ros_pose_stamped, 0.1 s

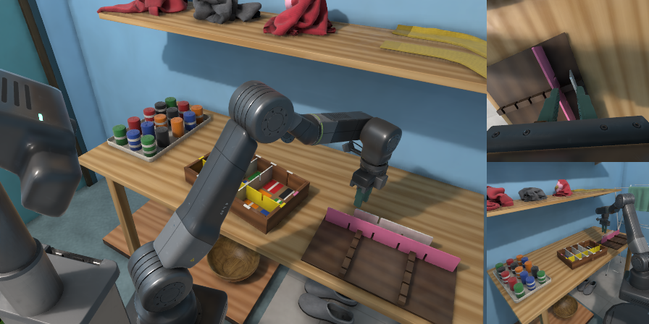R 448 -468 111, 0 1 -100, 83 -56 0, 26. Base. Camera -315 -293 768, 78 19 -60, 24 -97 1
pose: {position: {x: 0.4484, y: -0.4676, z: 0.1112}, orientation: {x: -0.885, y: -0.467, z: -0.002, w: 0.002}}
gripper: {position: 0.0262}
base: {forward: 0.0000, left: 0.0000, turn_left: 0.000}

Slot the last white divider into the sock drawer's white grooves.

pose: {position: {x: 0.4392, y: -0.5178, z: 0.1084}, orientation: {x: -0.832, y: -0.554, z: 0.001, w: 0.001}}
base: {forward: -0.0001, left: 0.0000, turn_left: 0.000}
